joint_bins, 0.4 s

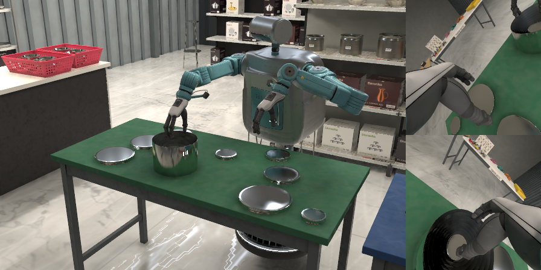R joints 95 2 -68 49 50 -71 36, 706 -21 171, 1 1 -100, 99 17 1, 75, tips 15 2 125, 21 92 126, 4 92 126. L joints 90 63 -58 115 66 -87 46, 533 296 231, 0 1 -100, -100 0 0, 87, tips 15 4 125, 21 -98 126, 4 -98 125. Torso joints 236. Base. Camera 1777 1267 803, -64 -68 -36, -73 69 -1

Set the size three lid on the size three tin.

128 130 128 131 128 128 129 199 128 128 128 128 128 128 128 128 128 129 127 128 129 127 126 129 231 128 128 128 128 128 128 128 128 128 128 138 195 156
